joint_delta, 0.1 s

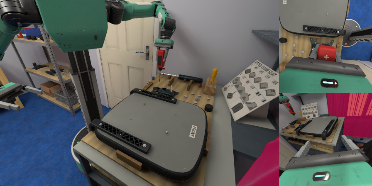R joints -56 30 27 129 -62 48 -89, 291 -316 229, 63 73 -26, 76 -65 -1, 110. L joints 53 97 -69 131 96 -59 -40, 377 393 298, 12 -32 -94, -94 -33 0, 42. Torso joints 805. Base. Camera 947 -195 523, -70 51 -51, 59 80 -1

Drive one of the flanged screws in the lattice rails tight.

L498477508517504472444490 B500500500
